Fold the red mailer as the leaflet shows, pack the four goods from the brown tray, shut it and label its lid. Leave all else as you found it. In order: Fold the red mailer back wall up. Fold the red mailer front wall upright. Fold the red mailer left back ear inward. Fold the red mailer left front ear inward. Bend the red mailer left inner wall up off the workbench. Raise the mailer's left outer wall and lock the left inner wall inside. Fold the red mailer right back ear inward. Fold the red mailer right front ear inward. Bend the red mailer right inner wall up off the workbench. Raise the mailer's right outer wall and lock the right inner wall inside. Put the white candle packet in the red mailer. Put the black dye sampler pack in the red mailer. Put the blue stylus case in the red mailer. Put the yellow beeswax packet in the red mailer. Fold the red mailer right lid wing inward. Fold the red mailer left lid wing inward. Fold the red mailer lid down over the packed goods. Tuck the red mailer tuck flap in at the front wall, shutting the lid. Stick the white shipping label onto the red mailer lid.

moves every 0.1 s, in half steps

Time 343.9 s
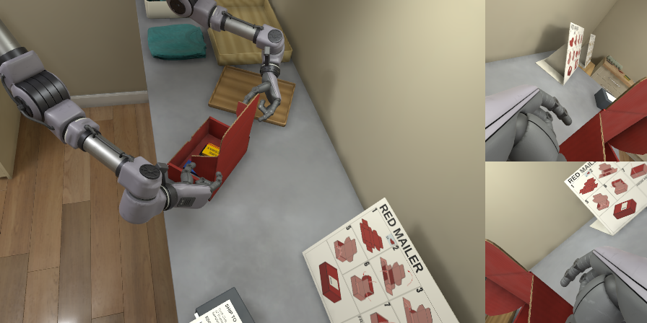C553 R501696391519537591593522472036t515511624i524582626m505544575r489540566l473538559e408649401 L534697450433537435426478564037t515489624i524418626m505456575r489460566l473462560e475651521

R520500526 L489496469
R507500532 L476500478
R499500530 L473500484
R498500522 L481500492
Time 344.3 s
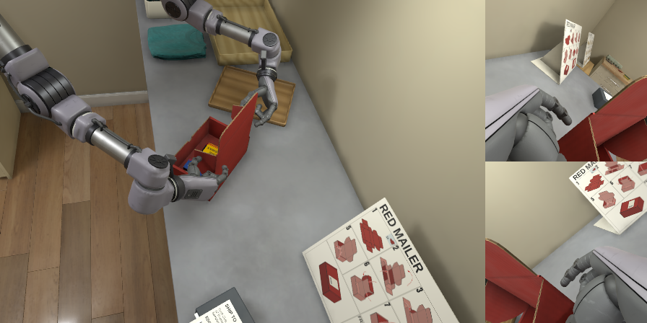C553 R504696397519538591593522471037t515511624i524582626m505544574r489540566l473538559e408652406 L530696444433537435426478564037t515489624i524418626m505456575r489460566l473462560e471654519

hold
Rt501499500
hold
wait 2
L502500500
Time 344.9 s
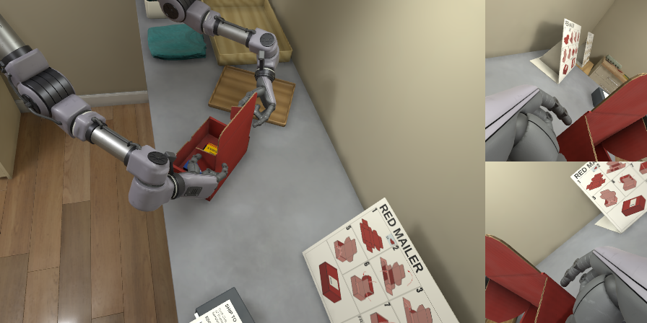C553 R504696398519537591593522471037t515510624i524582626m505544574r489540566l473538559e408653407 L530696444433537435426478564037t515489624i524418626m505456575r489460566l473462560e470655520

hold
L502500500
hold
hold
R490502505497500494500 L488500505497500494500
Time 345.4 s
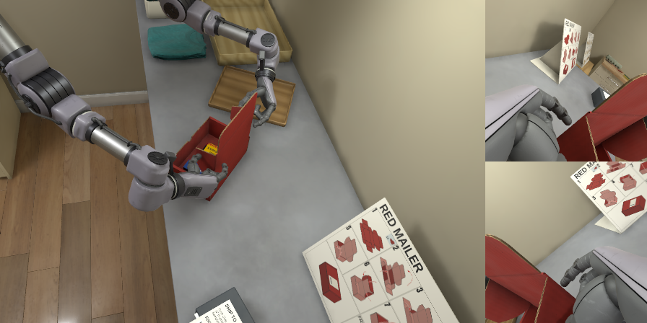C553 R504696398519537591593522471037t515510624i524582626m505544574r489540566l473538559e408653407 L530696444433537435426478564037t515490624i524418626m505456575r489460566l473462560e470654519

R479504512495500486500t500501500 L477502512493500489500t500499500
R471508517493500485500 L469510517491500485500
R473508514490500483500 L473510514490500483500
R477510512490500479500 L477510512490500481500
